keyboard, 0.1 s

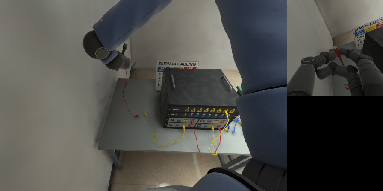R -116 401 664, 1 54 84, 90 36 -24, 0, tips 0 -6 169, 15 19 176, -15 -25 119. Base. Head -14 46. Camera 1742, 0 73 69, 100 0 0

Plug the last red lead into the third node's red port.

> d2 r15 s5 i1 q1
